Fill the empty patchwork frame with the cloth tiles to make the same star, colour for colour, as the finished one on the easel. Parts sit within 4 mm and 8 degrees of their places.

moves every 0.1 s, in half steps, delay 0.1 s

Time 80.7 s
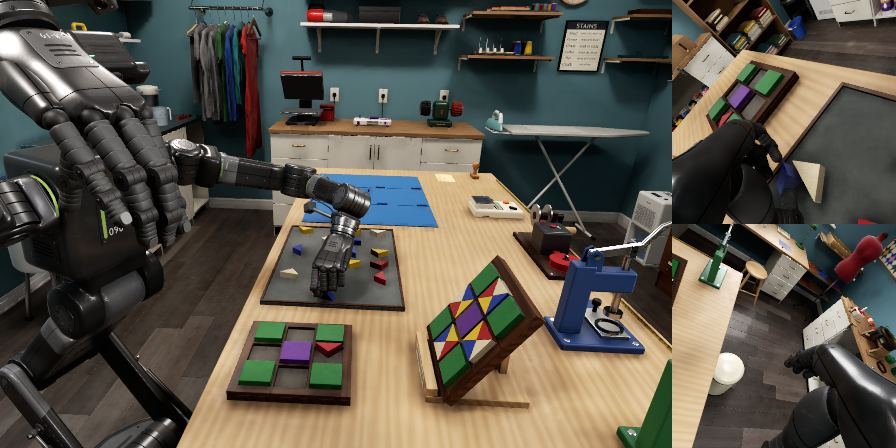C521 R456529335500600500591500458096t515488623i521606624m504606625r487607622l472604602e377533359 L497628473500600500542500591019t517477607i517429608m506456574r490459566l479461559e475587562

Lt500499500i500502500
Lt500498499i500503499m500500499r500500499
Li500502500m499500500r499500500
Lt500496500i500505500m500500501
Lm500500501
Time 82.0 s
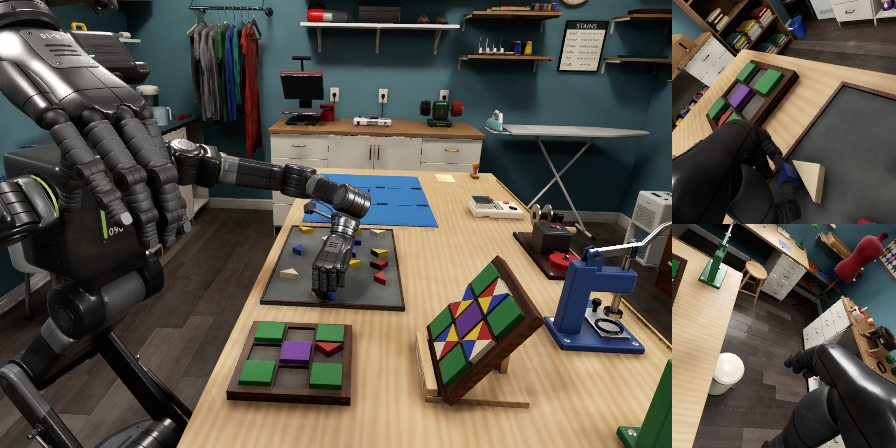C521 R456529335500600500591500458096t515488623i521606624m504606625r487607622l472604602e378533359 L497629473500600500542500591005t518469607i519441609m506457575r490460566l479461560e475587562

Ll501500497
L498498501t500496498i501504498m500500497
L498494501i501505498m500500497r500500497l501499498
L498490501m500500497l500500498
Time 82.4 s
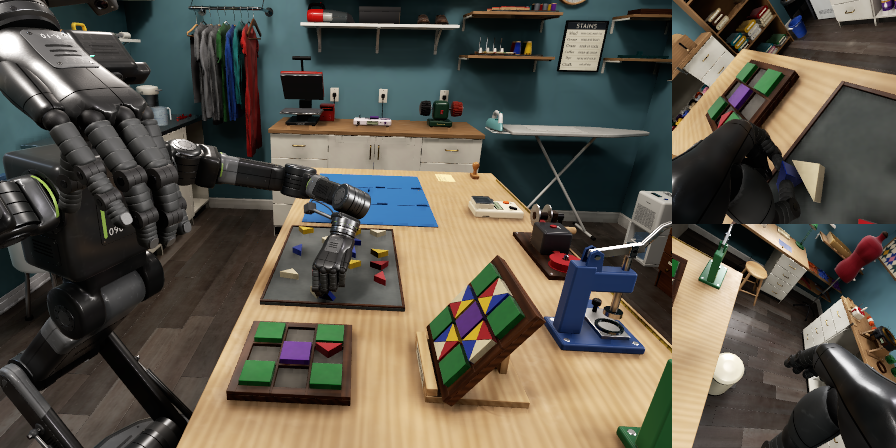C521 R456529335500600500591500458096t515488623i521606624m504606625r487607622l472604602e378533359 L497629473500600500542500591004t518468606i518441608m506456571r490460563l479461557e475587562

L498486501t500498499m500500497r500500497l500500498
L498486501m500500497r500499497l500500498
L499482503
L499478503m500500497r500499498l500499498
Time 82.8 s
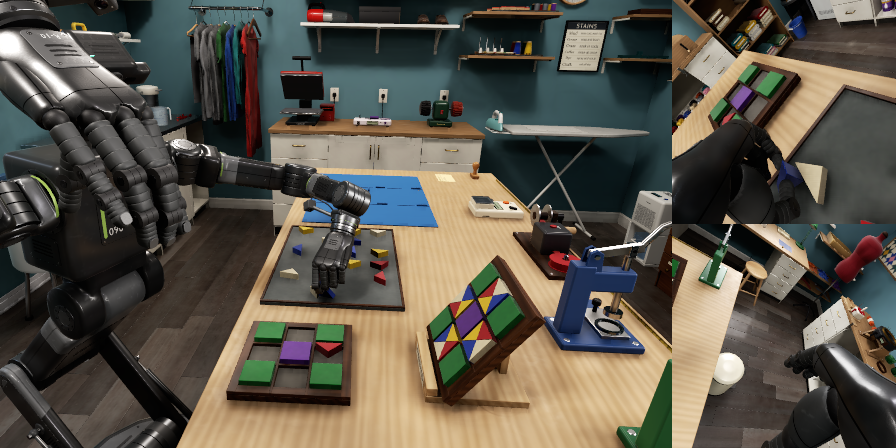C521 R456529335500600500591500458096t515488623i521606624m504606625r487607622l472604602e378533359 L497627473500600500542500591004t518468606i518441608m506456567r490459559l478460554e475586562

L499476503
L498476501
L498484501m500499499r500499499
L498490501
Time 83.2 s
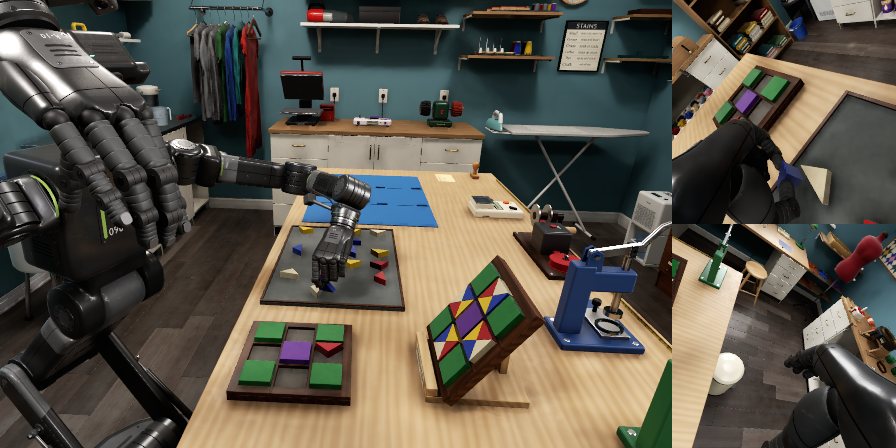C521 R456529335500600500591500458096t515488623i521606624m504606625r487607622l472604602e378533359 L497623473500600500542500591004t518468606i518441608m506456564r490459558l478459553e475585562

hold
hold
L505488506504500498500
L517478512509500496500
L537478529522500490500
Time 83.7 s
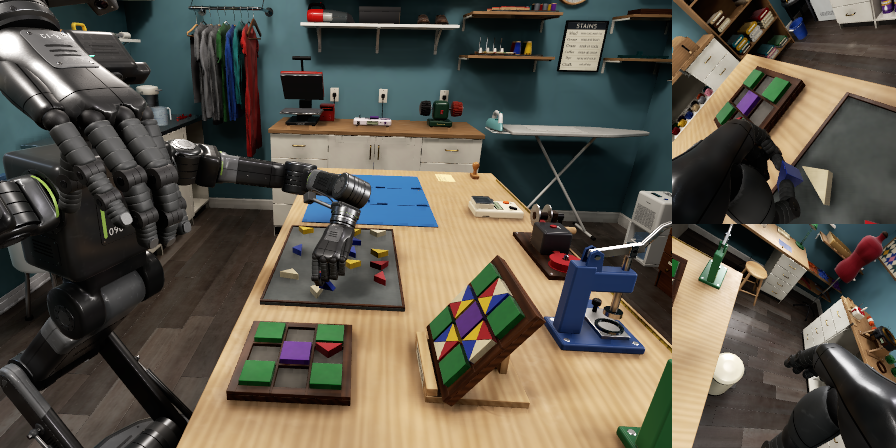C521 R456529335500600500591500458096t515488623i521606624m504606625r487607622l472604602e378533359 L497622473500600500542499591004t518468606i518441608m506455564r490458557l478459552e476584561

L555490543531500486500
L566504553538500483500
L564514550536500483500
L548524538528500485500
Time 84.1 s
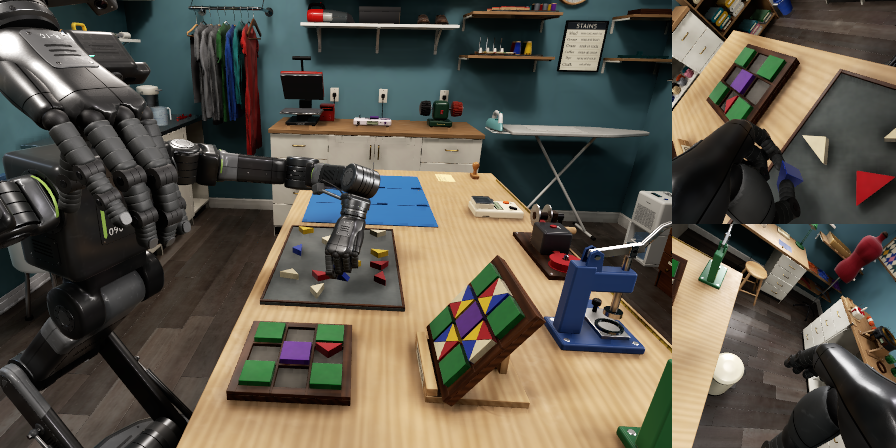C521 R456529335500600500591500458096t515488623i521606624m504606625r487607622l472604602e378533359 L507620481508598518541480589004t518468606i518441608m506455564r490458557l478459552e478579558

L528528523517500490500
L509528511e501500497
L501522506
L499518503
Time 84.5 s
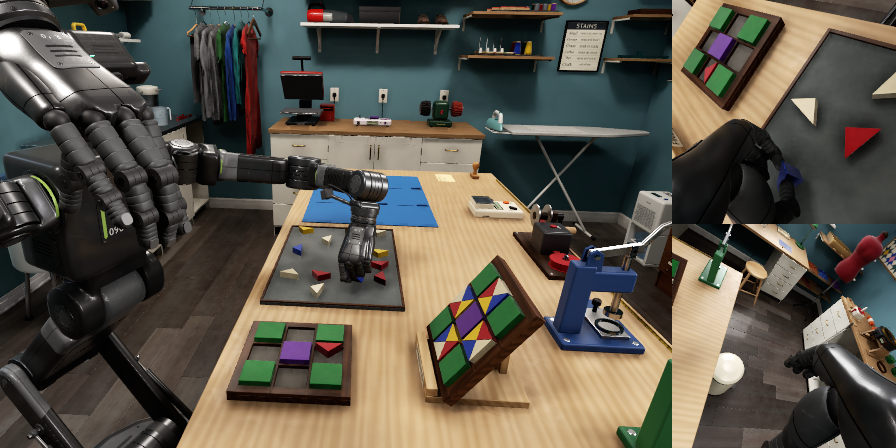C521 R456529335500600500591500458096t515488623i521606624m504606625r487607622l472604602e377533359 L514625486514594531539466585004t518468606i518441608m506455564r490458557l478459552e479578555

L498516501i501504498
Lt500499500i500501500
Lt500501500i500499500
Lt500502500i500499500
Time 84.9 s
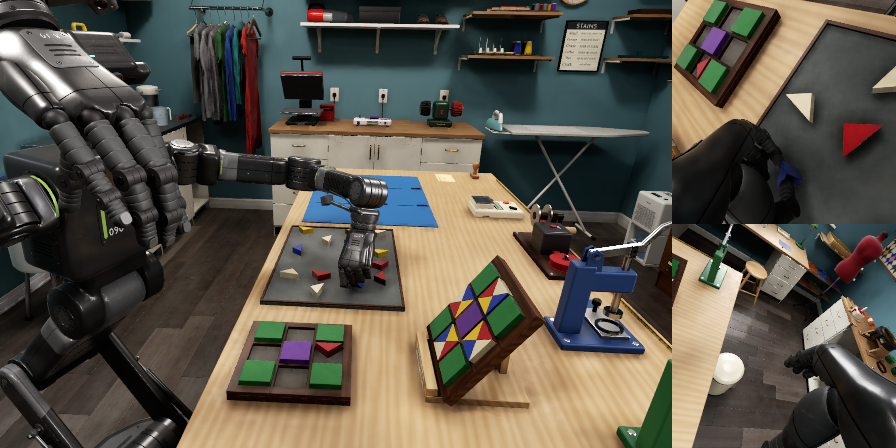C521 R456529335500600500591500458096t515488623i521606624m504606625r487607622l472604602e378533359 L514628486514594531539465585004t518468607i518440608m506455564r490458557l478459552e479579555

Lt500503500i500498499
Lt500503501i500498500
Lt500505501i499494500m500500502r500500501l500500501
Lt499509500i499489500m500501505r500500503l500500503
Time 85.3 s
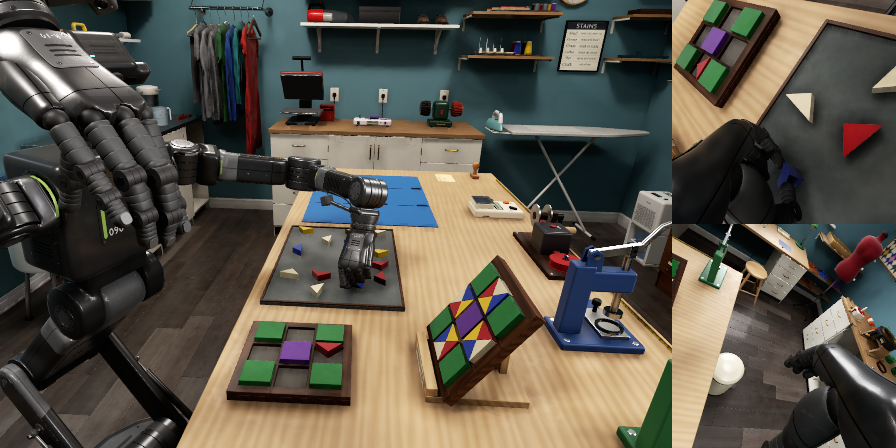C521 R456529335500600500591500458096t515488623i521606624m504606625r487607622l472604602e378533359 L514628486515594531539465585009t518471607i518438608m506455564r490458557l478459552e479579555

Lt498511500i498487499m500501507r500501504
Lm500500506r500500504l500500503
Lt499503499m500500505r500500503
Lr500500502l500500502
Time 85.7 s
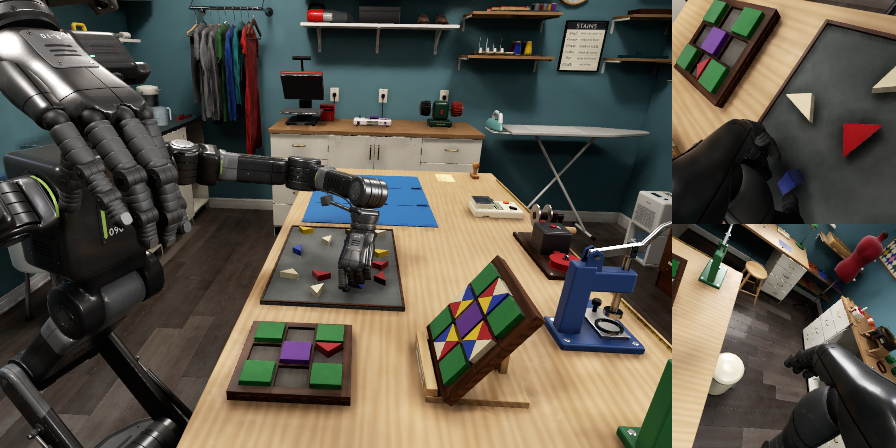C521 R456529335500600500591500458096t515488623i521606624m504606625r487607622l472604602e378533359 L514628486515594531539466585026t516482607i516425608m506456571r490459562l478459556e479579555

L498498501496500502500m500500502r500500502
L497498497482500508500
L496496495465500516500r500500502l501500501
L495496494454500521500r500501501
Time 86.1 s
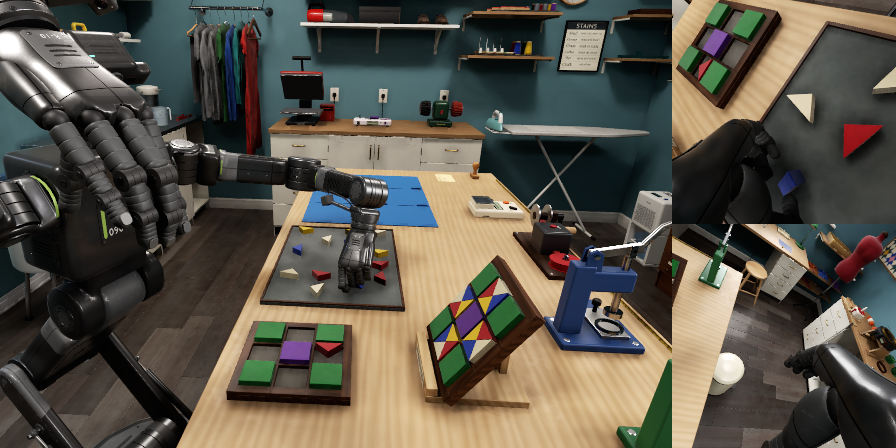C521 R456529335500600500591500458096t515488623i521606624m504606625r487607622l472604602e378533359 L513628486513595528540469586027t516482606i516423607m506456574r490458564l478459558e478580556

L494496492454500521500r500501501l501501501
L492498488469500514500
L492498486
L490498483l500501501
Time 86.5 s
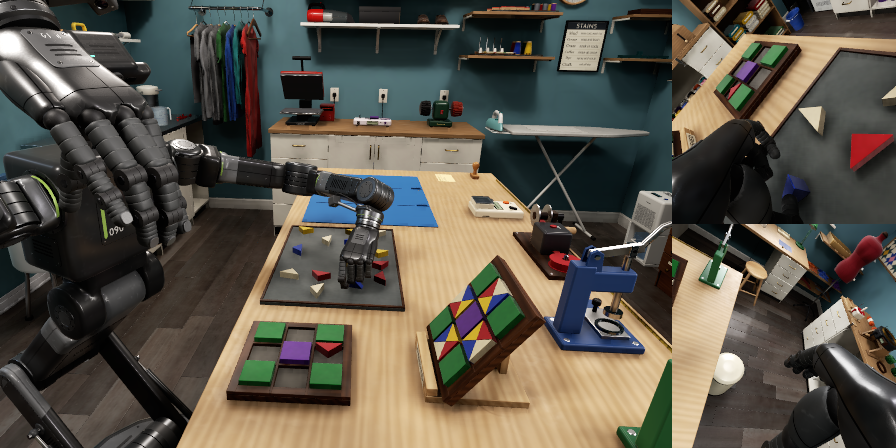C521 R456529335500600500591500458096t515488623i521606624m504606625r487607622l472604602e378533359 L512628483501600501542498591027t516482606i516423607m506456574r490459566l479460559e476585561

L490496483t500498500i500503500
L492486486i500502500
L494472492
L495464494i500502500
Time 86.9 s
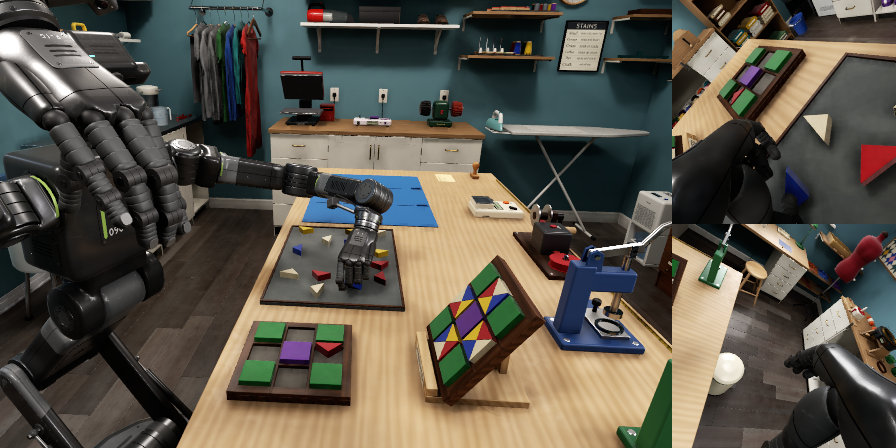C521 R456529335500600500591500458096t515488623i521606624m504606625r487607622l472604602e378533359 L511627480500600500542500591025t516481606i516425607m506456574r490459566l478461560e476585560

L496462495t501497499i501504499m500500497r500500498l501499498
L496462495t501500500i500501500m500501500r500501500l501500500
L496464495t500501500i500499500m500500501r500500501e504482498
L497476497l500500501
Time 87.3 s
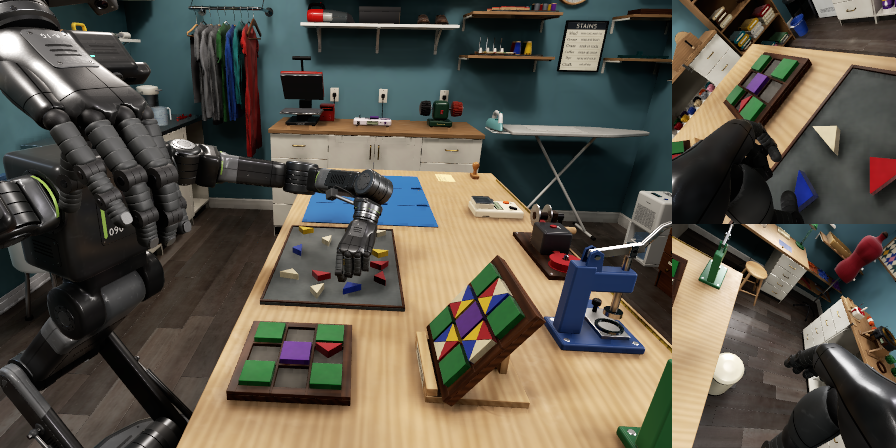C521 R456529335500600500591500458096t515488623i521606624m504606625r487607622l472604602e378533359 L510621479500600500542499591021t517479606i517428607m506457573r490460565l479461559e477583559

L497488499
hold
hold
hold
L499498503498488501500
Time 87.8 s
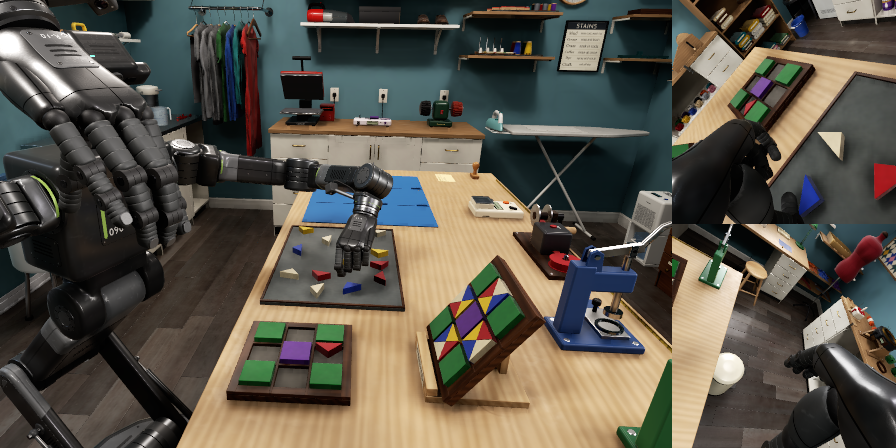C521 R456529335500600500591500458096t515488623i521606624m504606625r487607622l472604602e378533359 L510618478500600500542499591024t516480606i517426607m506456574r490460566l479461560e477581559

L501500506498474501500
L500500511498454501500
L502498514496440502500
L503498516496428500500
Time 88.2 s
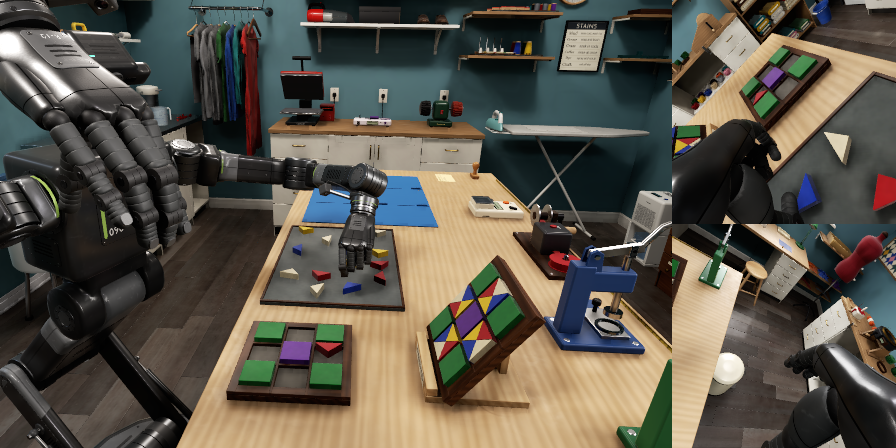C521 R456529335500600500591500458096t515488623i521606624m504606625r487607622l472604602e378533359 L510618479500600500523500597024t516480606i517426607m506456574r490459566l479461560e476582563

L503500516496424500500
L502510514496426500500e473488552
L501520513496430500500
L500532511497446499500
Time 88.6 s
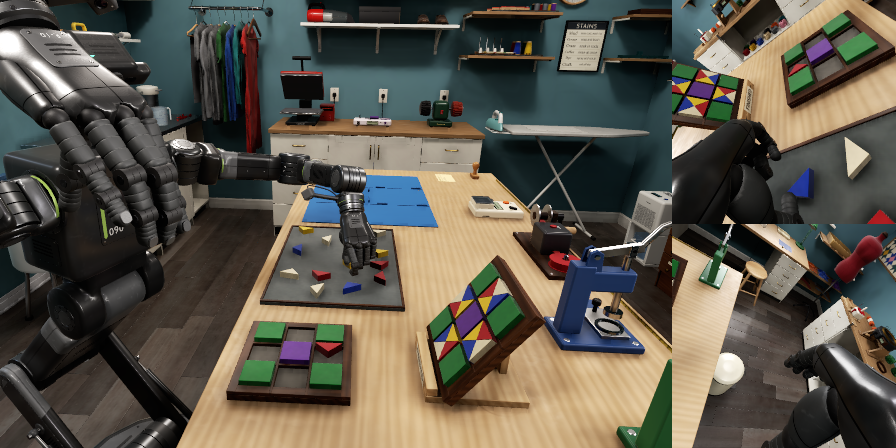C521 R456529335500600500591500458096t515488623i521606624m504606625r487607622l472604602e378533359 L511619481501600497475503597024t516480606i517426607m506456574r490459566l479461560e470580573

L499538507497464499500
L500528504497482499500
L499512503
L498500501
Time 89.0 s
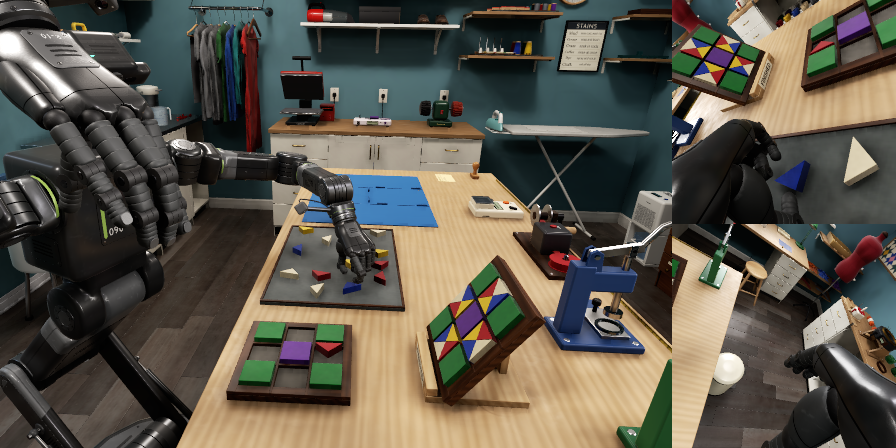C521 R456529335500600500591500458096t515488623i521606624m504606625r487607622l472604602e378533360 L511625483502600495454505589024t516480606i517426607m506456574r490459566l479461560e468581577

hold
hold
L500506500
L500512500503502501500
L500518500
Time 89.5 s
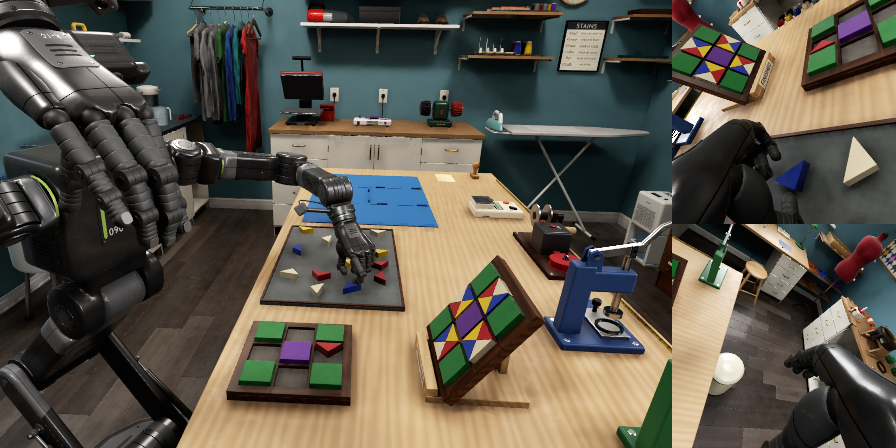C521 R456529335500600500591500458096t515488623i521606624m504606625r487607622l472604602e378533360 L512626482502600495454505589024t516480606i517426607m506456574r490459566l479461560e468581578

L497518499t500498500i500502500
L498516501t500499500m500500499r500500499
L498510501t500498500m500500497r500500497l500500498
Lt500497500i500504500m500500501r500501500l500501500
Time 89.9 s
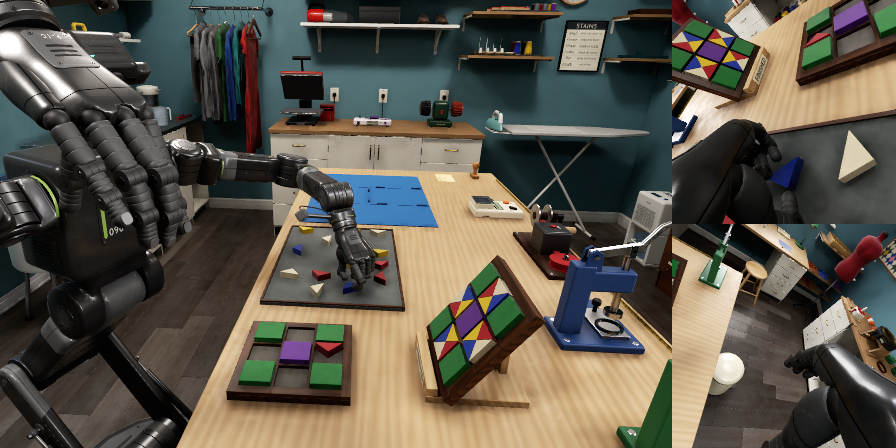C521 R456529335500600500591500458096t515488623i521606624m504606625r487607622l472604602e378533360 L512630482502600497455504589022t516479606i517428607m506456574r490459566l479461559e468583577

Lt501495500i501504500m500500501r500500501l500500501
L498498501i501504500
Li501504500
Lt500498500i500504500
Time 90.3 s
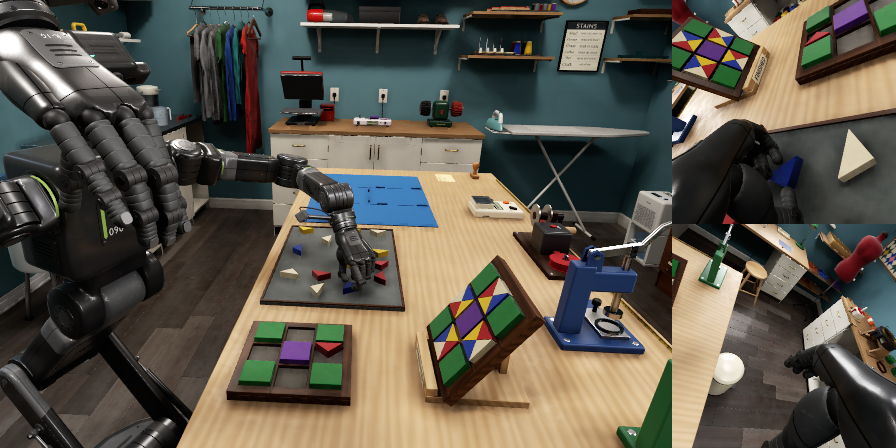C521 R456529335500600500591500458096t515488623i521606624m504606625r487607622l472604602e378533360 L512630482502600497455504589015t517475606i518433607m506456574r490460566l479461560e468583577

Lt500498500i500504500
Lt500497500i500504500
Lt500499500i500500501
Lt500499499i500502499m500500499r500500499l500500499
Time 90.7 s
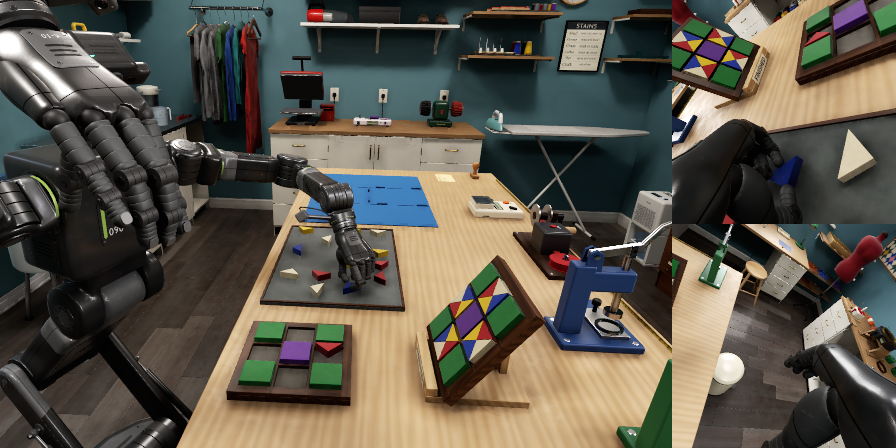C521 R456529335500600500591500458096t515488623i521606624m504606625r487607622l472604602e378533360 L512630482502600497455504589011t517473606i518436608m506456574r490460566l479461560e468583577

Lm500500497r500500497l501500497
L498496501t500498500i500503499
L498490501t500498500m500500497r500500497l501500497
L497470497m500500497
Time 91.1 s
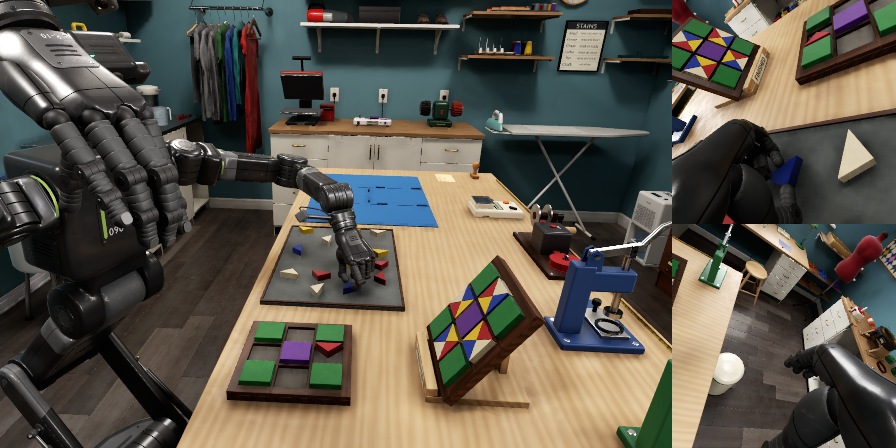C521 R456529335500600500591500458096t515488623i521606624m504606625r487607622l472604602e378533360 L512630482502600497455504589011t517472607i518436608m506456571r490460563l479461557e468583577

L497452488500502500500t500498499r500499498l500499498
L489442452500510500500i500504499
L484446411500520500500
L476462375500528500500e552500397
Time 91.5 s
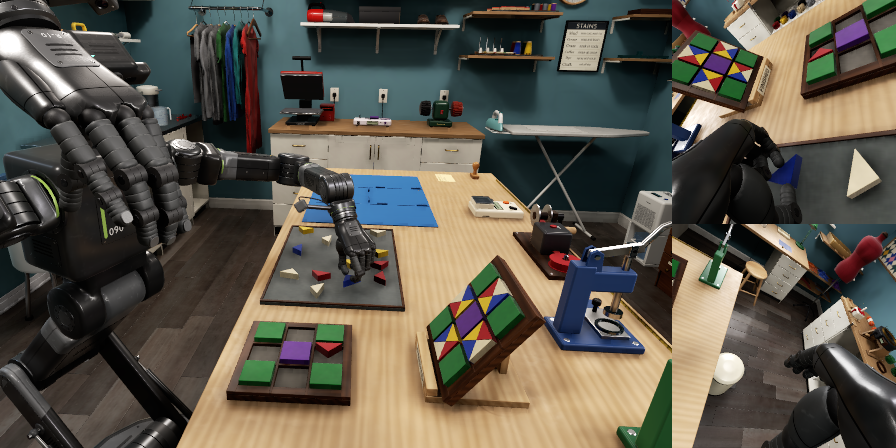C521 R456529335500600500591500458096t515488623i521606624m504606625r487607622l472604602e378533360 L511622477502600496458504591010t517472607i518436608m506456569r490459561l479460555e470581575

L474478360500530500500e550500383
L471492355499530498500e542502375
L470496357499530498500
L471498359499532498500
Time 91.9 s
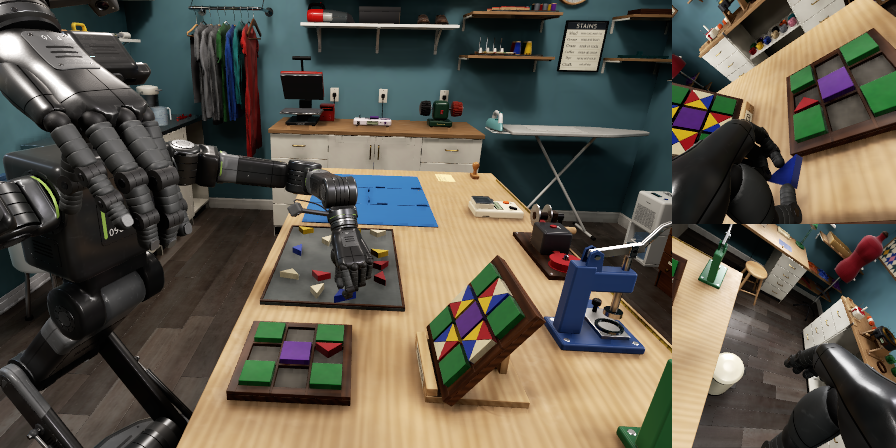C521 R456530335500600500591500458096t515488623i521606624m504606625r487607622l472604602e378533360 L506618451501600496476504597010t517472607i518436609m506456569r490459561l479460555e479581553

L471498359500532500500
L473500363498530501500
L474502371497528499500
L479514402497522499500
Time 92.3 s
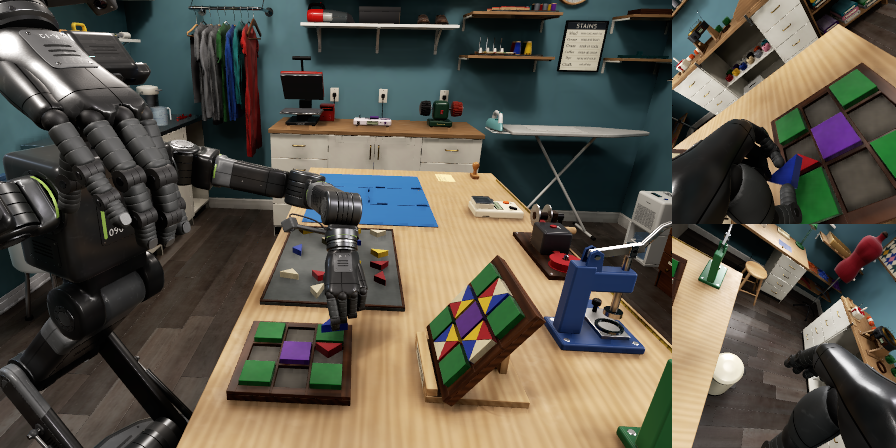C521 R456529335500600500591500458096t515488623i521606624m504606625r487607622l472604602e378533360 L501618424500600496497503600010t517472607i518436609m506456569r490459561l479460555e482582527

L487522438499514498500
L496520476e493502470
hold
hold
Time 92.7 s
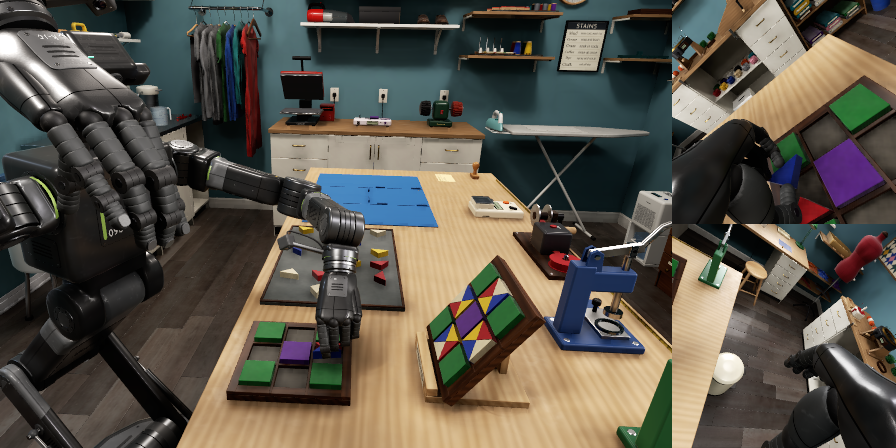C521 R456530335500600500591500458096t515488623i521606624m504606625r487607622l472604602e378533360 L499622412500600497506503600010t517472607i518436609m506456569r490459561l479460555e479583511

L499498503498500501500
hold
hold
hold
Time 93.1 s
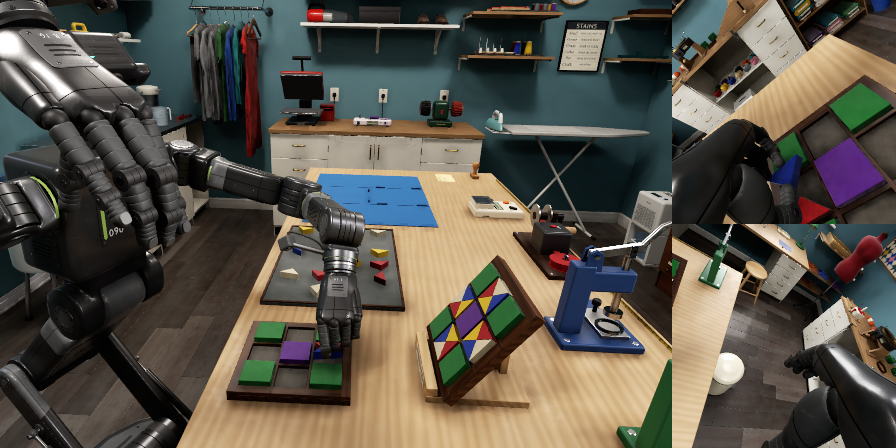C521 R456529335500600500591500458096t515488623i521606624m504606625r487607622l472604602e378533360 L499622412500600496506504600010t517472607i518436609m506456569r490459561l479460555e479583511

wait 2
L501496506
hold
L501496506
hold
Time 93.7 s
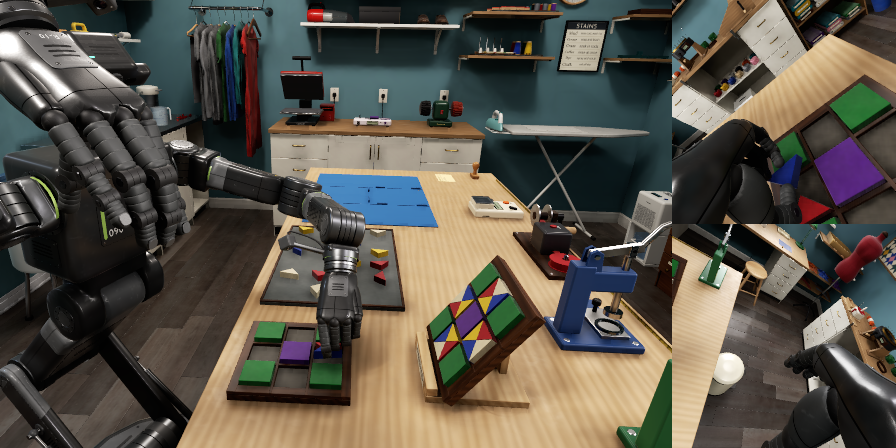C521 R456529335500600500591500458096t515488623i521606624m504606625r487607622l472604602e378533360 L499622412500600496506504600010t517472607i518436609m506456569r490459561l479460555e479583512

hold
hold
L496496502500514500500
L496496500500526500500
L497502499500524500500
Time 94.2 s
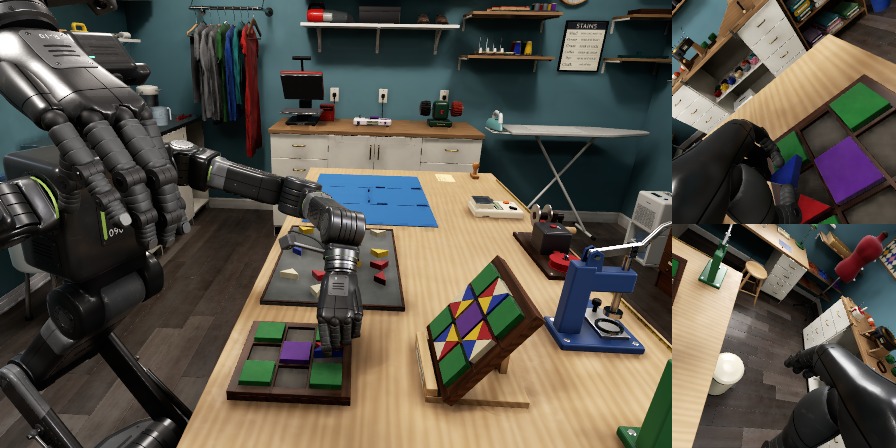C521 R456529335500600500591500458096t515488623i521606624m504606625r487607622l472604602e378533360 L499622413500600496508504600010t517472607i518436609m506456569r490459561l479460555e479583512

L498512501
L500516504
L500516504
L501510508499500498500
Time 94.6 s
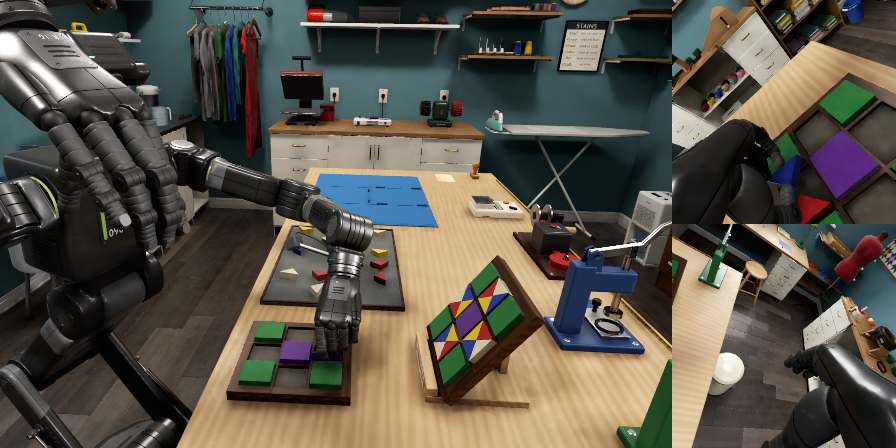C521 R456530335500600500591500458096t515488623i521606624m504606625r487607622l472604602e378533360 L499624412499600496518504598010t517472607i517436609m506456569r490459561l479460555e478584509

L500506511
L500502509
L498504505
L497504503
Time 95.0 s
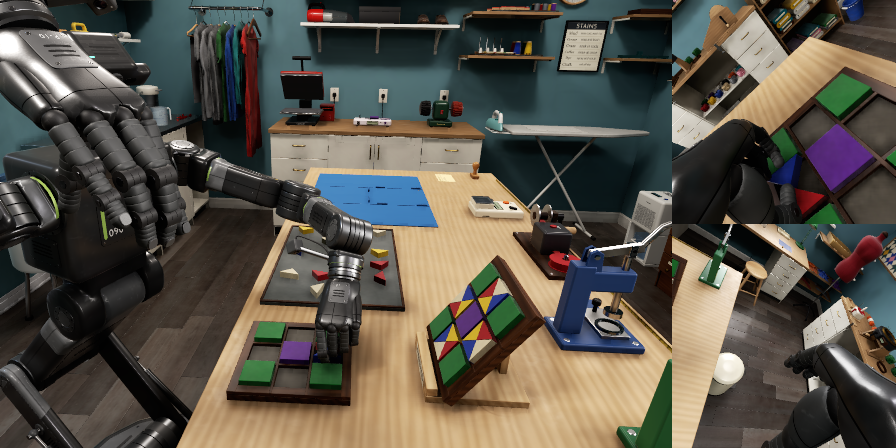C521 R456529335500600500591500458096t515488623i521606624m504606625r487607622l472604602e378533360 L499626413500600496518504598010t517472607i518436609m506456569r490459561l479460555e478585510

L499506503
L498502501
L499500498i501503498
Lt500499500i500501500
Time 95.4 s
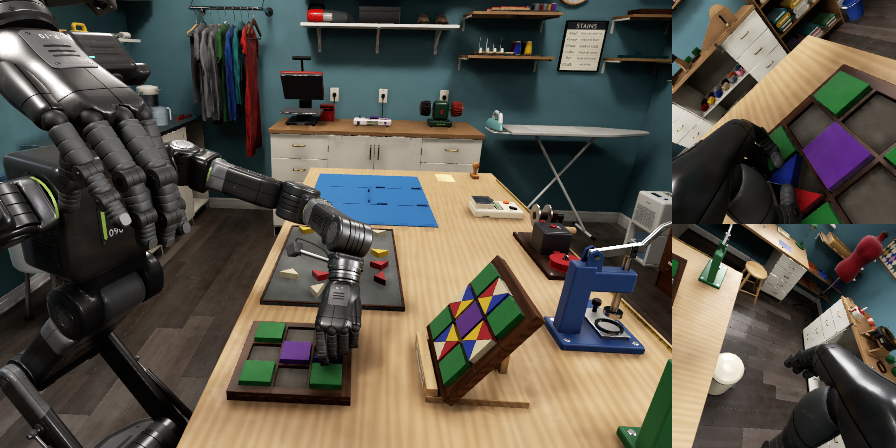C521 R456529335500600500591500458096t515488623i521606624m504606625r487607622l472604602e378533360 L499627413500600496518504598010t517472607i517436609m506456569r490459561l479460555e478586510

Lt500501500i500499500
Lt500502500
Lt500503500i500497500
Lt500501500i500496500m500500503r500500502l500500502
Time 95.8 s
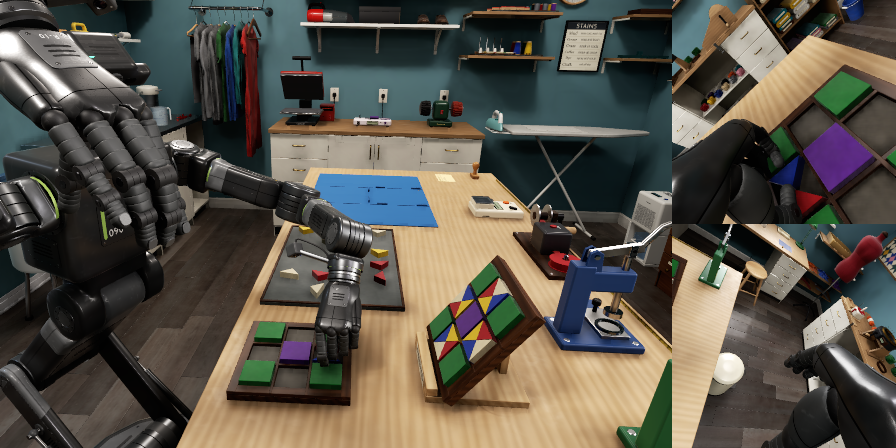C521 R456529335500600500591500458096t515488623i521606624m504606625r487607622l472604602e378533360 L499627413500600496518504598011t517473607i518436608m506456569r490459561l479460555e478586510

hold
Lr500500502
L499498503i500500499m500500502r500500502l500500501
Lm500500502l500500501
Lm500500502r500500502l500500501
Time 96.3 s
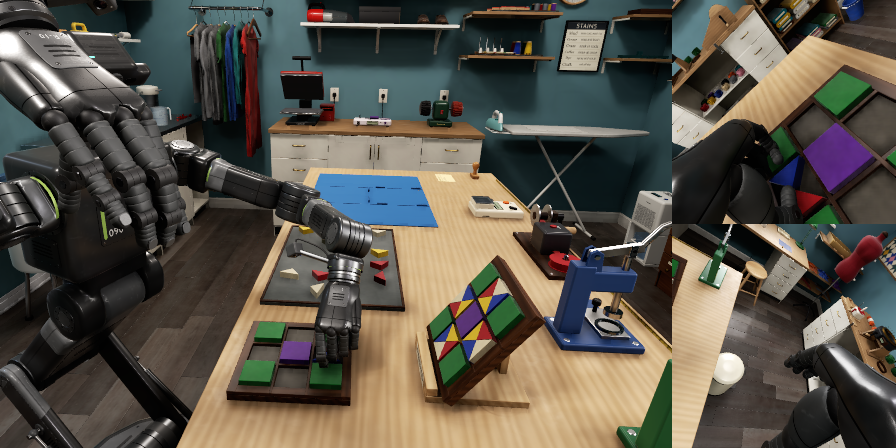C521 R456529335500600500591500458096t515488623i521606624m504606625r487607622l472604602e378533360 L499627413500600496518504598014t517474607i518432608m506456572r490459564l478460557e478586510

Lr500501501
Lr500501501l500501501
hold
L500490509t499506500i499494500
L500474520t499509501l501500501
L504468548500498500500t499506500
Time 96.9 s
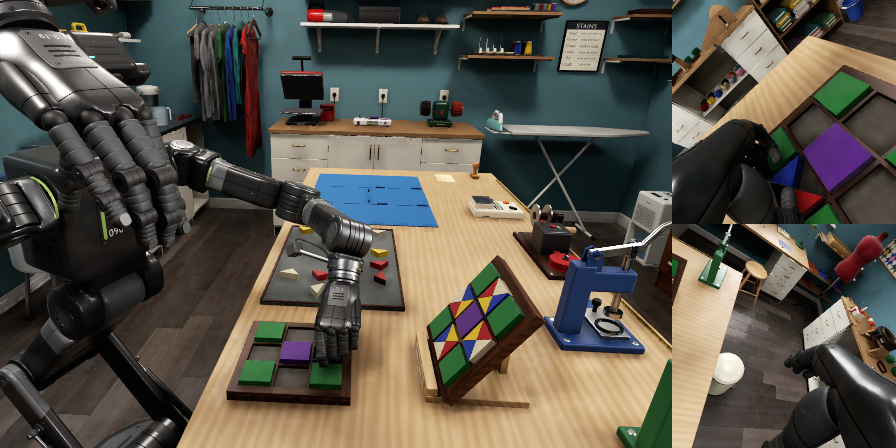C521 R456530335500600500591500458096t515488623i521606624m504606625r487607622l472604602e378533360 L499626413500600496518504598019t517477607i517429608m506456574r490460566l478461559e478586510

L509476588500496500500t500502499e517494585
L515492625500494500500t500499499e515502621
L517498644501492502500
L516500646501492502500
